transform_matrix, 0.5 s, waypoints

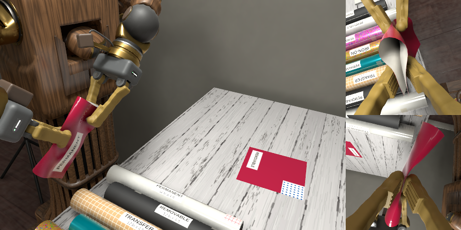R 449 -313 195, 0 71 -71, -100 0 0, 2. L 449 -241 198, 0 -70 -71, -100 0 -1, 2. Camera 825 -516 451, -50 72 -48, 81 58 1
right matrix: -0.001 -1.000 0.001 0.449 -0.705 0.001 0.709 -0.313 -0.709 0.000 -0.705 0.195; gripper: 0.002
left matrix: -0.007 -1.000 0.004 0.449 -0.710 0.002 -0.704 -0.241 0.704 -0.008 -0.710 0.198; gripper: 0.002

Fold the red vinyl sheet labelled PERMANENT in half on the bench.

right matrix: -0.003 -1.000 0.005 0.449 -0.700 0.006 0.714 -0.313 -0.714 -0.002 -0.700 0.195; gripper: 0.005
left matrix: -0.004 -1.000 0.001 0.449 -0.706 0.003 -0.708 -0.240 0.708 -0.003 -0.706 0.199; gripper: 0.000
